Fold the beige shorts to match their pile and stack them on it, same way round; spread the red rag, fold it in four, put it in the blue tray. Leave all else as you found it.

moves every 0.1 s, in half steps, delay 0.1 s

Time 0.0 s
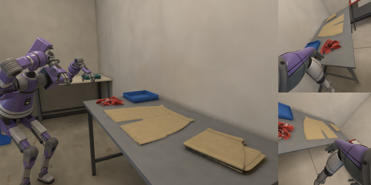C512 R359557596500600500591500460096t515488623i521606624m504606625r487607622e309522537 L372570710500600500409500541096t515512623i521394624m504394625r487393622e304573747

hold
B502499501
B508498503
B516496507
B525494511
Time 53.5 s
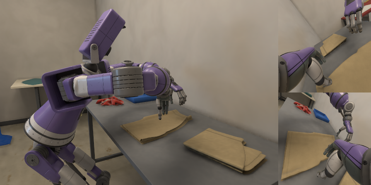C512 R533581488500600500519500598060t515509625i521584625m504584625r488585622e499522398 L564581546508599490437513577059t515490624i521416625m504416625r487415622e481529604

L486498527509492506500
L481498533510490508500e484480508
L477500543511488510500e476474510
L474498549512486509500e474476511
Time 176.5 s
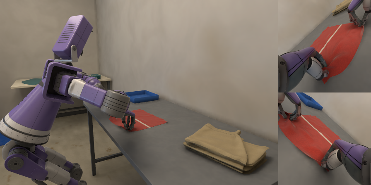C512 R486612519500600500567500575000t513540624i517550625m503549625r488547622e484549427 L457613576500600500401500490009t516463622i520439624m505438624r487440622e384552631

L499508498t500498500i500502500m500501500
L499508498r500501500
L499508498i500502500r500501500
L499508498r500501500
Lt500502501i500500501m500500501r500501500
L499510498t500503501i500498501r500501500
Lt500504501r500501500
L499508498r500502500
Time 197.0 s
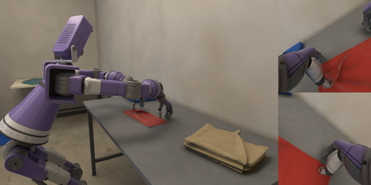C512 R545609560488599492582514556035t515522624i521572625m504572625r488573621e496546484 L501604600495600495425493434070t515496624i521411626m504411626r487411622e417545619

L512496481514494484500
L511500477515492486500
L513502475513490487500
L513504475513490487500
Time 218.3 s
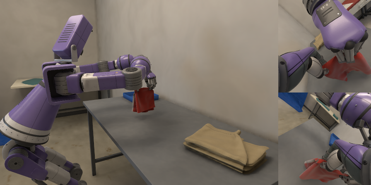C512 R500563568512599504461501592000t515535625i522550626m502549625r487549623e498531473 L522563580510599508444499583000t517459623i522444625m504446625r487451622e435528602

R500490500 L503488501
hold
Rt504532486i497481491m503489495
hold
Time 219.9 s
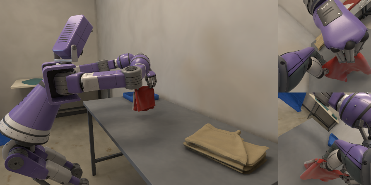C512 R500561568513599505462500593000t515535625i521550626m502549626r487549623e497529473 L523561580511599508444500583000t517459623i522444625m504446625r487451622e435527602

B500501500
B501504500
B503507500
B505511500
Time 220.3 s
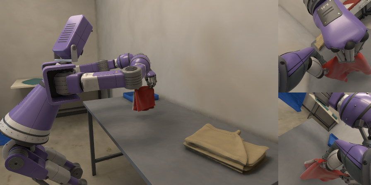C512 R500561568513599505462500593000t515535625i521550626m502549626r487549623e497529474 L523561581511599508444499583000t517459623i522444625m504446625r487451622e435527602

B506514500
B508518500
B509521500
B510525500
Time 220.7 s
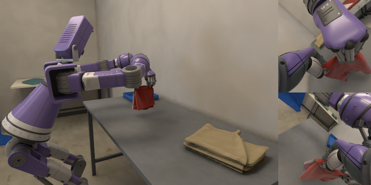C512 R499561575513599505462500593000t515535625i521550626m502549626r487549623e497529480 L522561588511599508444499583000t517459623i522444625m504446625r487451622e435527608

B511527500
B513529500
B514532500
R501500502 B515534500
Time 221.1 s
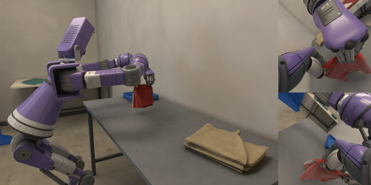C512 R498561586513599505462500593000t515535625i521550626m502549626r487549623e496529492 L521561598511599508444500583000t517459623i522444625m504446625r487451622e433527620

B515537500
B516538500
B516539500
B517540500
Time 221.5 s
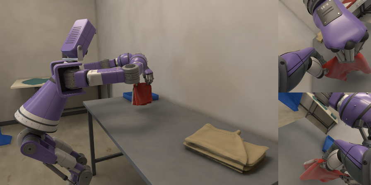C512 R496561605513599505462500593000t515535625i521550626m502549626r487549623e494529508 L519561617511599508444500583000t517459623i522444625m504446625r487451622e432527636

B517540500
B517540500
B517540500
B517540500
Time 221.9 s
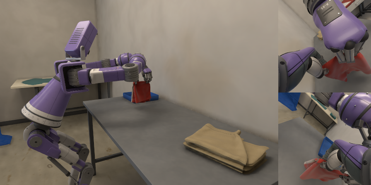C512 R494561623513599505462500593000t515535625i521550626m502549626r487549623e492529526 L517561635511599508444500583000t517459623i522444625m504446625r487451622e430527655

B517539500
B516538499
B515537500
B515535500
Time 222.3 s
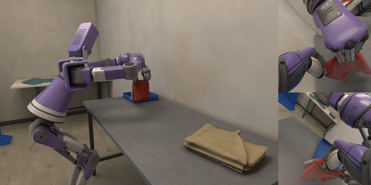C512 R493561639513599505462500593000t515535625i521550626m502549626r487549623e490529544 L516561651511599508444500583000t517459623i522444625m504446625r487451622e428527672

B515534500
B513531500
B512528500
B511526500
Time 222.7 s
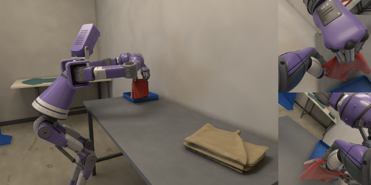C512 R491561656513599505462500593000t515535625i521550626m502549626r487549623e489529559 L514561668511599508444500583000t517459623i522444625m504446625r487451622e427527688

B510523500
B508520500
B507517500
B506513500
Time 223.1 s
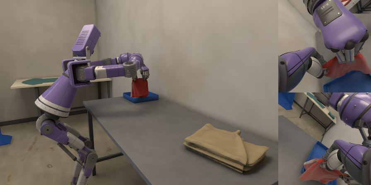C512 R490561666513599505462500593000t515535625i521550626m502549626r487549623e488529570 L513561678511599508444500583000t517459623i522444625m504446625r487451622e426527698

B504509500
B502506500
hold
hold
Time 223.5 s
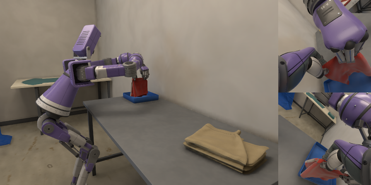C512 R490561669513599505462500593000t515535625i521550626m502549626r487549623e487529574 L513561682511599508444500583000t517459623i522444625m504446625r487451622e425527703

hold
hold
hold
hold
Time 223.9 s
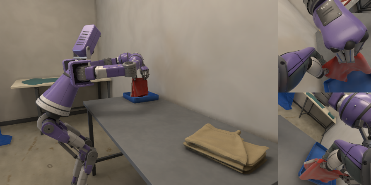C512 R490561669513599505462500593000t515535625i521550626m502549626r487549623e487529574 L513561681511599508444500583000t517459623i522444625m504446625r487451622e425527703

hold
hold
hold
hold
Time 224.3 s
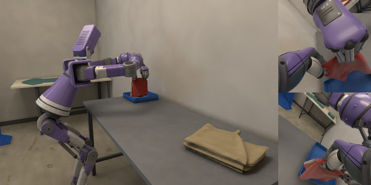C512 R490561669513599505462500593000t515535625i521550626m502549626r487549623e487529574 L513561681511599508444500583000t517459623i522444625m504446625r487451622e425527703

hold
hold
hold
hold
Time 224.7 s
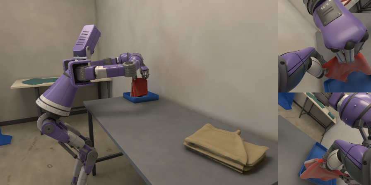C512 R490561669513599505462500593000t515535625i521550626m502549626r487549623e487529574 L513561681511599508444500583000t517459623i522444625m504446625r487451622e425527703

hold
hold
hold
hold
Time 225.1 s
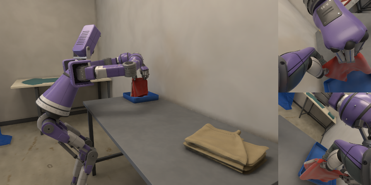C512 R490561669513599505462500593000t515535625i521550626m502549626r487549623e487529574 L513561681511599508444500583000t517459623i522444625m504446625r487451622e425527703

hold
hold
hold
hold
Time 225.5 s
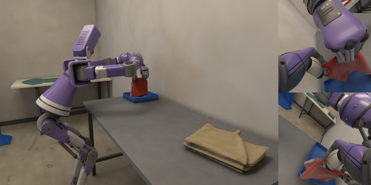C512 R490561669513599505462500593000t515535625i521550626m502549626r487549623e487529574 L513561681511599508444500583000t517459623i522444625m504446625r487451622e425527703

hold
hold
R503500505 L503500505
R507500512 L506500513
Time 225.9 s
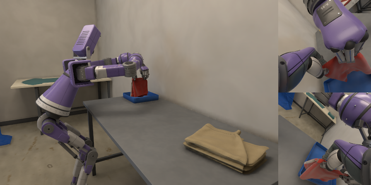C512 R490561669513599505462500593000t515535625i521550626m502549626r487549623e487529574 L513561681511599508444500583000t517459623i522444625m504446625r487451622e425527703

R509500518501502497500 L509500518502498499500
R511500521 L511502521
R513500525 L515500524501498497500
R516502525502502499500 L516502525501498497500
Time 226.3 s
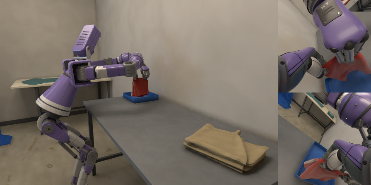C512 R492561672514599505463501593000t515535625i521550626m502549626r487549623e487529578 L514561685511599508443499582000t517459623i522444625m504446625r487451622e426527701

R516504525502502496500 L516502525502498496500
R515504524 L516502523502498496500
R514504522502502496500 L515502521502498496500
R514504519502502496500 L514504519502498496500
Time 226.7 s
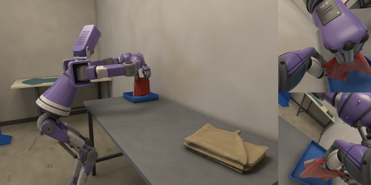C512 R495561678515599506464500593000t515535625i521550626m502549626r487549623e486530583 L518561690513599509442500581000t517459623i522444625m504446625r487451622e429526697

R514506515502502496500 L512506516502498496500
R511508510501502497500 L512508511503496498500
R509514506501504497500t504532486 L511516507503496498500
R509522504501504497500 L511522503503496498500
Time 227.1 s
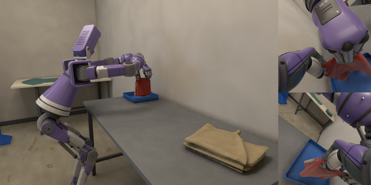C512 R498563681517598506465500594000t515535625i521550626m502549626r487549623e486530586 L520563693515598511441500580000t517459623i522444625m504446625r487451622e431526693

R508530502501504497500 L510532501501496497500
R506534499501504497500 L509534499501496497500
R506532494e503508489 L506532499
R505526492499502498500 L506526494499498498500
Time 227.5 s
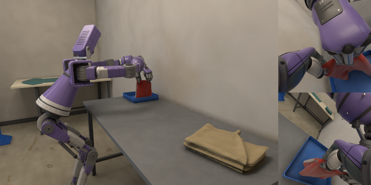C512 R500569681519598506468500595000t515535625i521550626m502549626r487549623e486533586 L522569693516598512438500579000t517459623i522444625m504446625r487451622e432529693

R505520490496502498500 L505522490498500497500
R506518487 L507518489495500496500
R506516487496500498500 L507516489
R506514487496500498500 L508514486496500498500
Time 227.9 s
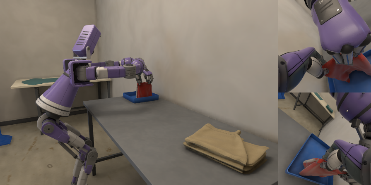C512 R501574679521598504469502595000t515535625i521550626m502550626r487549623e487534584 L524574692518598510438503578000t517459623i522444625m504446625r487451622e431533695

R505510490 L506512487498500497500
R505508492497500499500 L505510492
R504504495 L503504498
hold
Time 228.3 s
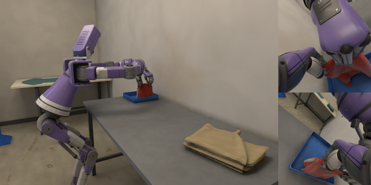C512 R502576677521598502468505595000t515535625i521550626m502550626r487549623e487535583 L525576689519598509438505578000t517459623i522444625m504446625r487451622e431535695

hold
L500500500
hold
R498500501
R494500506 L495502508499500498500
R491502512497500499500 L491502515
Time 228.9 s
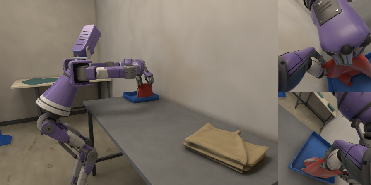C512 R502576677521598502468505595000t515535625i521550626m502549626r487549623e487535583 L525576689519598509438505578000t517459623i522444625m504446625r487451622e431535694

R489502521 L488504519496500498500
R488504522496500498500 L488504519
R489506521496502498500 L488508522496500498500
R486508523494500499500 L486508523
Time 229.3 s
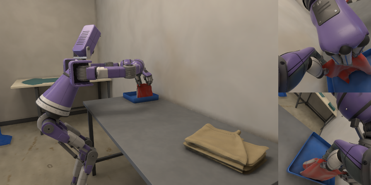C512 R500577681522597500468508595000t515535625i521550626m502549626r487549623e486535587 L523576693521598507438508578000t517459623i522444625m504446625r487451622e429536699

R487508525 L485510526496500498500e484504524
R487510525497500499500 L487510525496500498500
R487514525496502498500 L488514526496500498500
R487516525 L487518525498500497500
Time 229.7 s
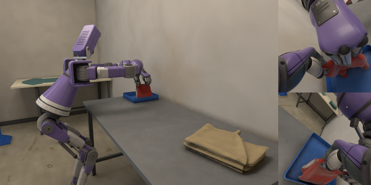C512 R498578685523597497468510594000t515535625i521550626m502549626r487549623e485535593 L520578697522597505438510578000t517459623i522444625m504446625r487451622e425538704

R485520526497500499500 L485522526498500497500
R485524526497500499500 L485524526496500498500
R487526525496500498500 L487526525
R487526525e489502528 L487528525499500498500
